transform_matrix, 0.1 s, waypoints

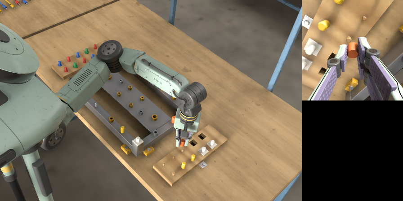R 580 -340 73, 0 0 -100, -49 87 0, 16. Base. Camera -139 -736 1146, 54 42 -73, 67 -74 6
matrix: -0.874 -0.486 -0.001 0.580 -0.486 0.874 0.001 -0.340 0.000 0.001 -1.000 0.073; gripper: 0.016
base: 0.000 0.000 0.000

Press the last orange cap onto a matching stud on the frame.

matrix: -0.879 -0.476 0.000 0.582 -0.476 0.879 0.001 -0.268 -0.001 0.001 -1.000 0.089; gripper: 0.000
